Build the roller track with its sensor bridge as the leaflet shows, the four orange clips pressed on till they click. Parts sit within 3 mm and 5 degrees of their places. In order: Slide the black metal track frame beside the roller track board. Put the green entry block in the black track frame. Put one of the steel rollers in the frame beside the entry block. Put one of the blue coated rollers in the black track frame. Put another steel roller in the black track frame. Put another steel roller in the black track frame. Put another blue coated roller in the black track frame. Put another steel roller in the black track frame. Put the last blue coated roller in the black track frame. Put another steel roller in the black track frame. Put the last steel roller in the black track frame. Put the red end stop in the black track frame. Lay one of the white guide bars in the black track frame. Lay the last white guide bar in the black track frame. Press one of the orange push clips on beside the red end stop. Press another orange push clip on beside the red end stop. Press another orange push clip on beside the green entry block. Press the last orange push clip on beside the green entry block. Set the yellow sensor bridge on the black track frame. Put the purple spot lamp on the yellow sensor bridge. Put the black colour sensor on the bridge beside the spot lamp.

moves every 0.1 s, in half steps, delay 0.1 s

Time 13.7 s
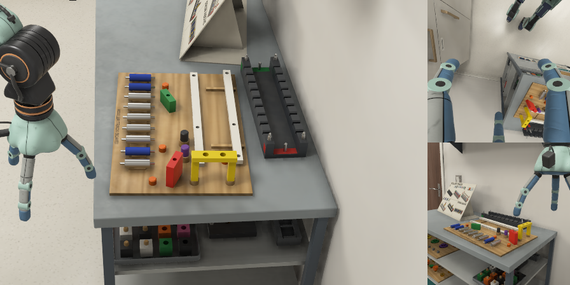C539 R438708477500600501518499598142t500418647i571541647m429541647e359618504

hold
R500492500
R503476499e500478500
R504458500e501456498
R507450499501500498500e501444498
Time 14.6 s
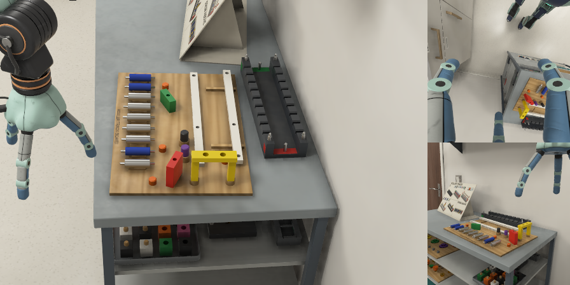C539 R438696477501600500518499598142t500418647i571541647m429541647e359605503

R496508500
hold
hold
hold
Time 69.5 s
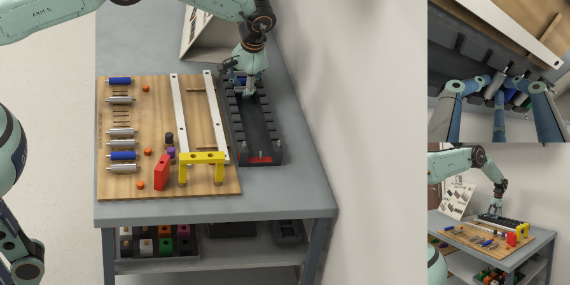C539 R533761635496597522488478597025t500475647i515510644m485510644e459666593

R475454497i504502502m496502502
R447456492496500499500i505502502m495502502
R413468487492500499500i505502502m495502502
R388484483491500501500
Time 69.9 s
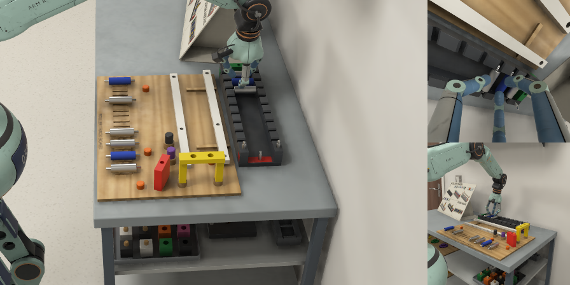C539 R525752633497598520488479597029t500476647i519511645m482511646e451649592

R376496481489500500500t500499500i502501501m498501501
R374502482489498500500
R374504482489498500500m499500500
R372506481489500500500m499500500
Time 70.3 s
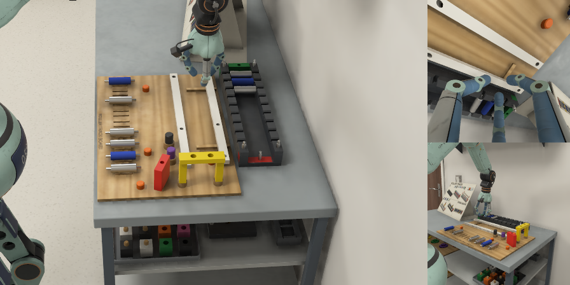C539 R502751630498599514487486598033t500475647i521512646m479512647e441635592

R372506481489500500500
R374506482489500500500
R376510483489500500500
R390516484489498500500
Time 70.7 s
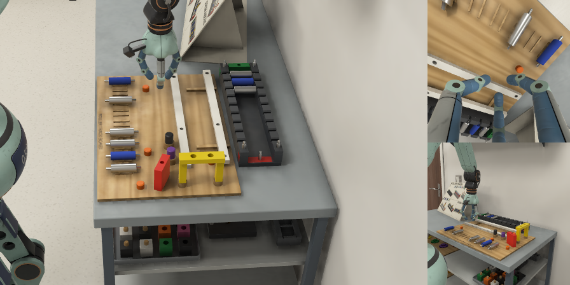C539 R471753625500600506487494599034t500475647i521512647m479512646e424620592

R415522487491498501500
R441526491
R467526496
R486520497499500502500
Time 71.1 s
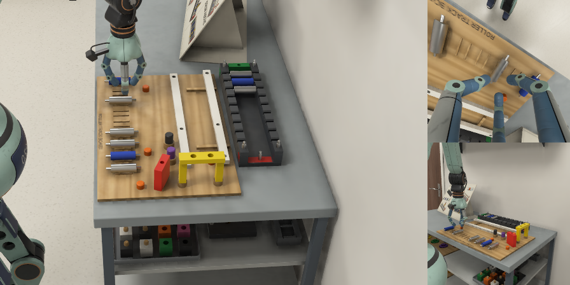C539 R455757622500600501486499599034t500475647i521512647m479512646e420619593

hold
R500502500
hold
hold
R502516501t500499500i502501500m498501500
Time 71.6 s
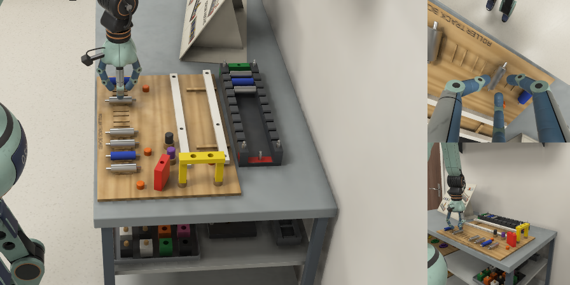C539 R453760622500600501486499599034t500475647i521512647m479512646e421620595

R500530500
R500534500t500499500
R500528500
R500516500
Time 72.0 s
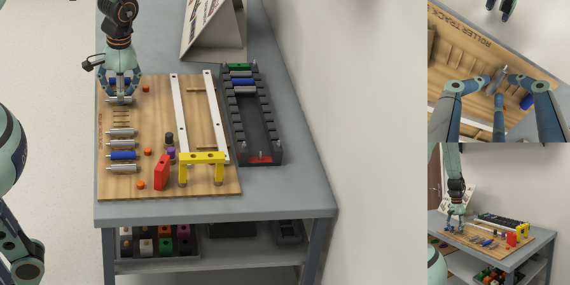C539 R453765622500600501486499599037t500474647i523513647m477513646e424623597

R500504500
hold
hold
Rt500506500i495497500m505497500
Rt500503500i498499500m502499500
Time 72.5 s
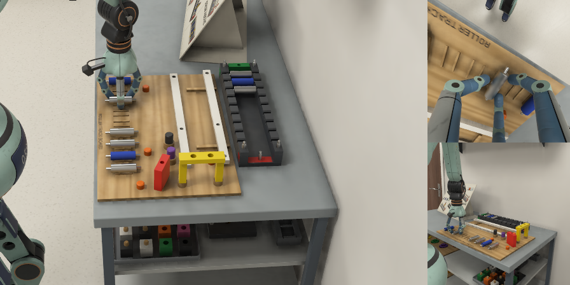C539 R453767622500600501486499599037t500474647i523513647m477513647e426624598

Rt500505499i494496498m506497498
Rt500505500i495497500m504497500
Rt500502500i496497500
Rt500499500i497497500m498500500
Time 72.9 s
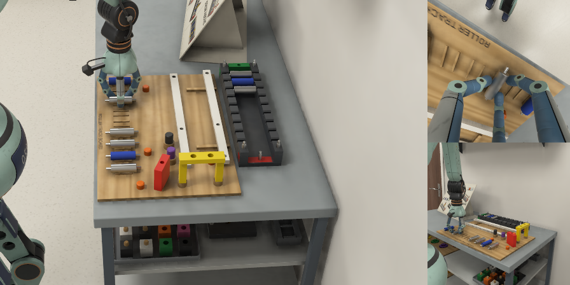C539 R453767622500600501486499599028t500478647i519512646m481512646e426624598

Ri495496500m498501500
Rt500505498i496497498m504497498
Rt500509498i492495496m509494497
Rt500512496i489492493m513492494
Ri491492494m510493495
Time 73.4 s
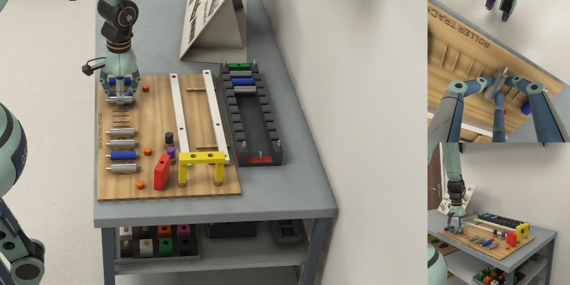C539 R453767622500600501486499599024t500478647i515511647m483511646e426624598

R500498500m507493496
R503486499i497492497m503493498
R509474499m502492498
R530462501
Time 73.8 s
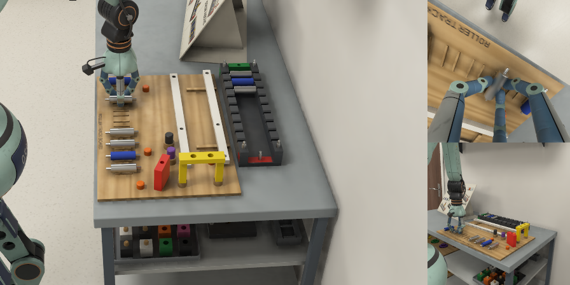C539 R453766622499600501486499599018t500479647i511510644m488510644e425624597

R555458503502500501500i495493497m505494497
R587464503504500501500
R611474503506500500500
R621482505506500500500
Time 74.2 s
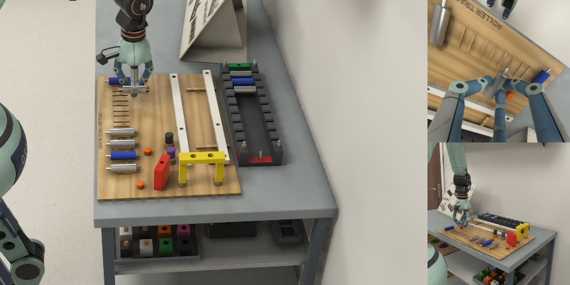C539 R464758622499600502486498599018t500479647i511510644m488510644e425622593

R623488504506500500500
R621490503506502500500
R621490503507502499500
R621490505507500499500
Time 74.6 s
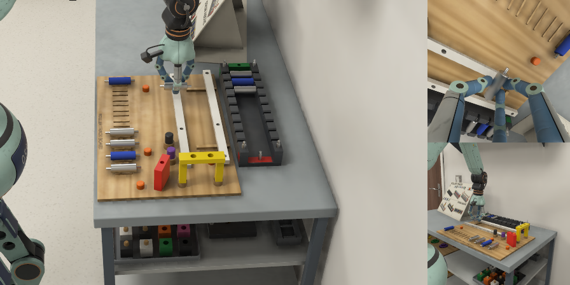C539 R494754624498600508487492599018t500479647i510510644m489510644e440633591

R621490505507500499500
R617494504507502499500
R611498503507502499500
R594508503
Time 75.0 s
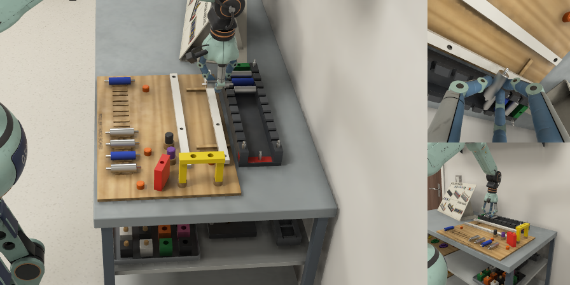C539 R520752625497599513488487598018t500479647i510510644m489510644e452649590

R572516503504500500500
R544520503
R521520502
R508512501
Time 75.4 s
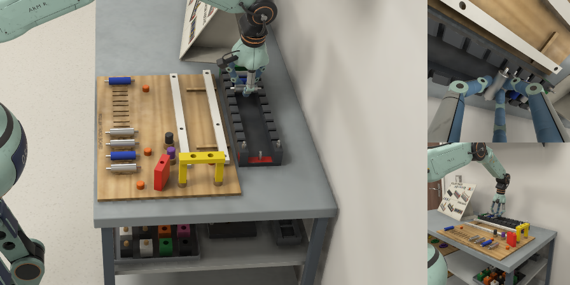C539 R533755625497599515488484598018t500479647i510510644m489510644e458661590

R502504501
R500500500501500498500
hold
hold
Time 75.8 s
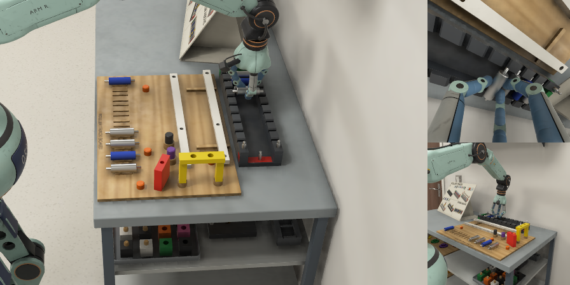C539 R534757625498599516487484598018t500479647i510510644m489510644e458662590

R497510501
R497522501
R500526500
R500520500
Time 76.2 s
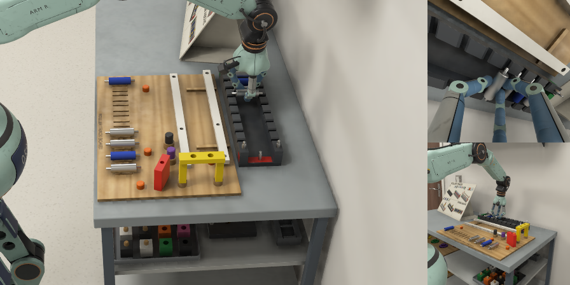C539 R533759625498599516487484598018t500479647i510510644m489510644e459663590

R500510500
R500502500
R500500500
hold
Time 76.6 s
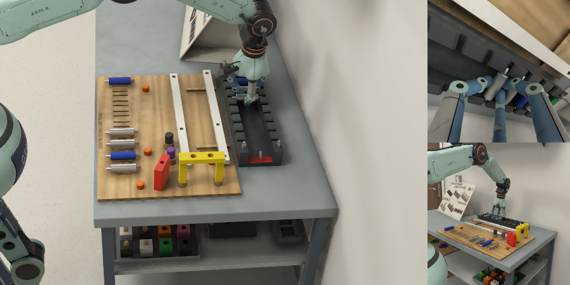C539 R533762625498599516487484598018t500479647i510510644m489510644e459665590

Rt500508497i497495498m503495498
Rt500503499i499498499m501498499
Rt500499500i501501500m499501500
Rt500497500i503502500m497502500
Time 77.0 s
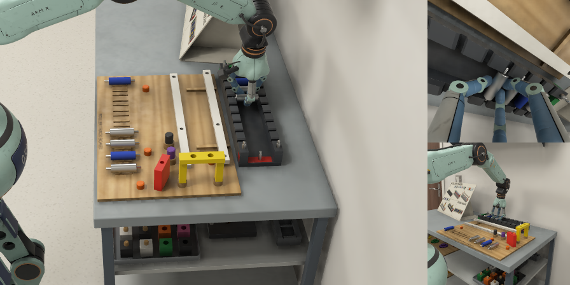C539 R533762625498599516487484598019t500478647i511510644m489510644e459665590

Rt500496499i504502500m496502500
hold
Rt500499500i504501501m496501501
Ri505501501m495501501
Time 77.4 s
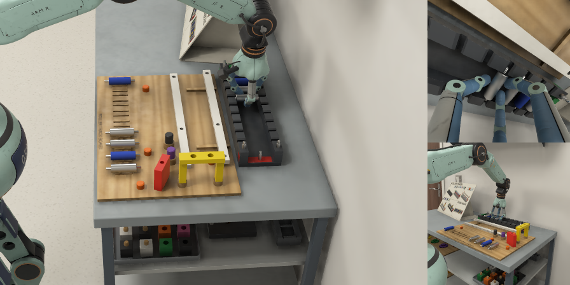C539 R533762625498599516487484598026t500474647i514512644m486512644e459665590

R500498500i506501501
R500486500i506500502m497500501
R497472501i506500502
R481458503i503500501m498500501
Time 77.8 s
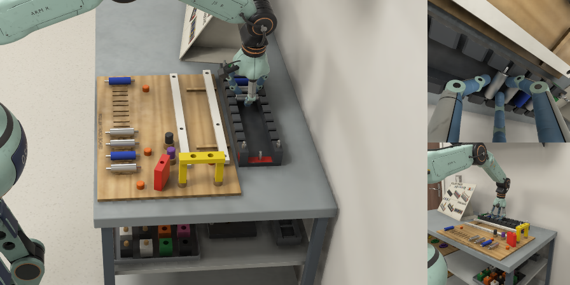C539 R533760625498599516488484598032t500475647i519512646m481512645e459663590

R460452510498498499500
R424462517496498500500m498500501
R393478524494500500500
R377492528494500500500
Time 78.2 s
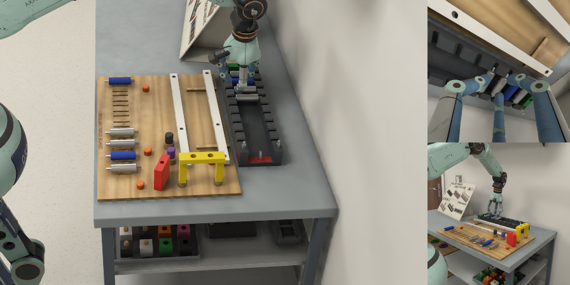C539 R522752628498599514487486598034t500475647i521513646m479512646e449646592

R370500530493500501500
R368504529491500501500
R368504529491498501500
R367506531493498501500
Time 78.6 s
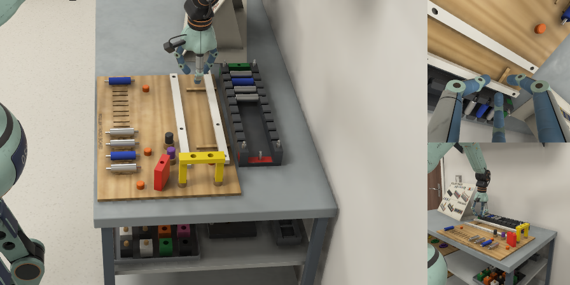C539 R493752634499600508487492599034t500475647i521513646m479512647e435631596

R370506530493500501500
R372508529494500500500
R379510529494500500500
R395518525493500501500
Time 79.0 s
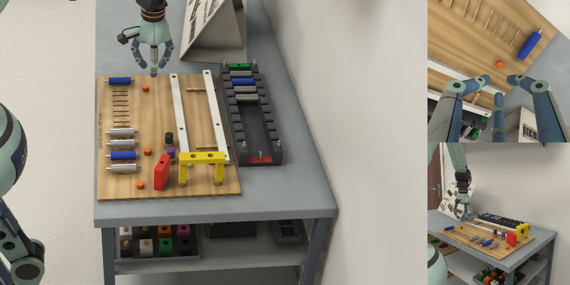C539 R469753639500600504486496599034t500475647i521513646m479512647e425624600

R420524517
R452528511
R476526506499498502500
R493516501
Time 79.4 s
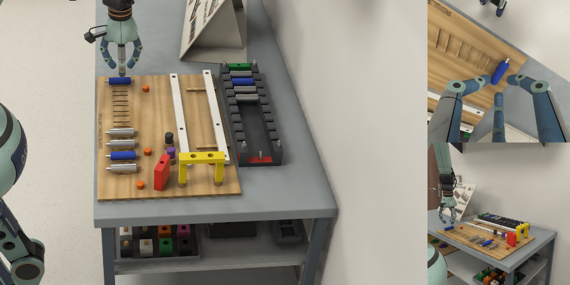C539 R450758643500600500486500599034t500475647i521513646m479512647e419624606

R497504501500500500500
R500500500
hold
R502502501t500499499i502501500m498501500
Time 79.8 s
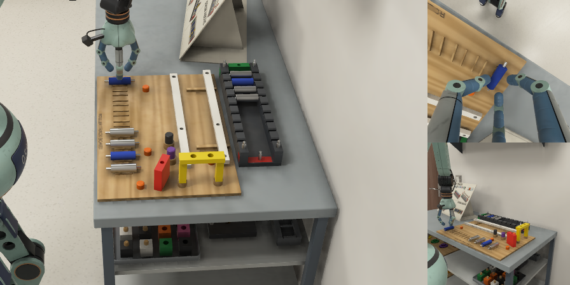C539 R450760644500600500486500599034t500475647i521513646m479512647e419624606

R500516500
R500530500t500499500
R500532500
R500526500
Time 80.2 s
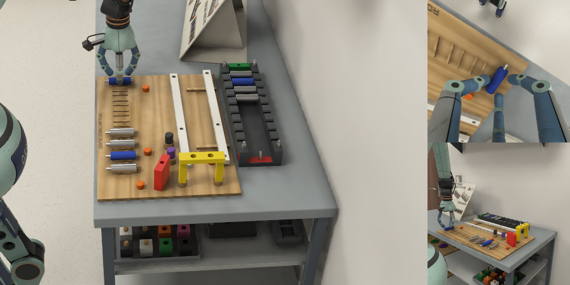C539 R450765644500600500486500599037t500473647i523514646m477513647e421627608

R500516500
hold
hold
hold
Rt500512500i490494500m510494500
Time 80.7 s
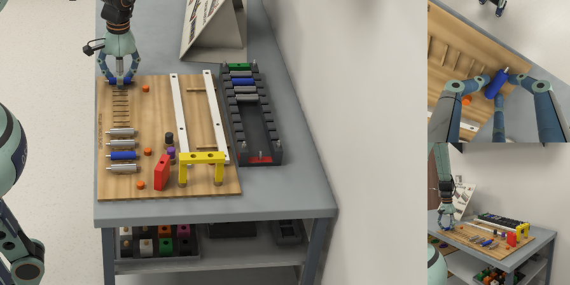C539 R450767644500600500486500599037t500473647i523514646m477513647e422628609

hold
Rt500502499i498499499m502499499
Rt500504497i497497497m503497497
Rt500507495i494494495m506494495
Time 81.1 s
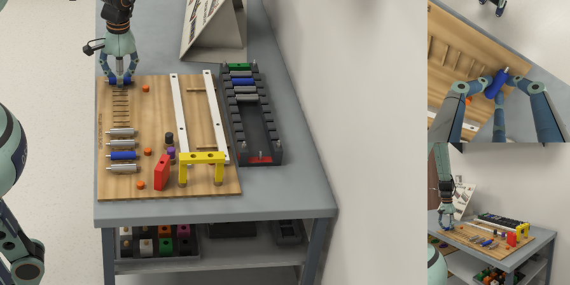C539 R450767644500600500486500599027t500478648i518512647m482511647e422628609

Rt500509496i493494496m508494496
Rt500510496i493493496m508493496
Ri494493497m506493497
hold
